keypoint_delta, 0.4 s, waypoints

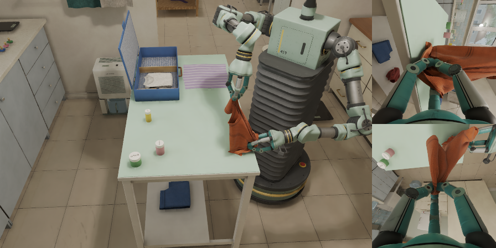R 191 711 977, -16 94 -31, 80 -6 -60, 1, tips 0 -5 147, 8 7 148, -7 6 149. L 293 979 964, -96 27 -5, -20 -82 -54, 0, tips 0 4 148, 6 -3 148, -8 -2 150. Base. Camera 1855, 0 66 75, 100 1 0

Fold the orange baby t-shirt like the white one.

R506498502461502528538496470t500532476i463477463m539476460 L520500501489458470514550531t500467475i461522461m543523455 B500500500
